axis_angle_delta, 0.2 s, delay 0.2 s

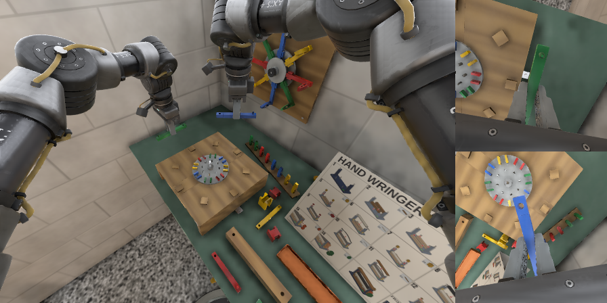R 618 -28 319, 0 -1 -100, 100 -3 0, 13. L 676 218 197, 0 0 -100, 75 66 0, 13. Base. Head 0 47. Camera 129 1 665, 68 0 -73, 0 -100 0

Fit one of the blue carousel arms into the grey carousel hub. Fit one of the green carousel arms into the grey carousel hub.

right position: 1.0 2.5 -9.5; rotation: 0.00 0.00 1.00 37.0; gripper: 0.0
left position: 0.0 -0.1 0.0; rotation: 0.57 0.76 -0.32 0.1; gripper: 0.0
base: 0.0 0.0 0.0
